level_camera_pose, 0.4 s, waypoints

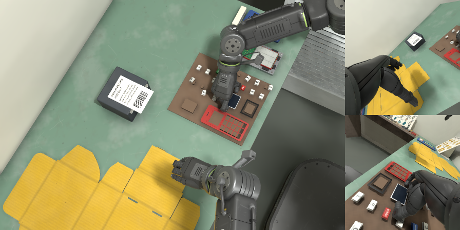R 69 1196 417, 22 97 -12, -48 0 -88, 30, tips 13 10 91, 13 69 92, 5 36 62, -8 34 56, -18 33 50. L -30 999 168, 0 100 0, 88 0 -48, 81, tips 13 10 103, 18 -89 104, 3 -90 105, -11 -90 102, -24 -88 86. Camera 2010, -9 95 30, 100 9 0
R517799354522597488452500412030t500500500i500500500m500500500r500500500l500500500 L493750292500600500588500452081t500500500i500500500m500500500r500500500l500500500

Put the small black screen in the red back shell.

R517800354522597488452500412026t500505500i501495500l500500499 L492750292
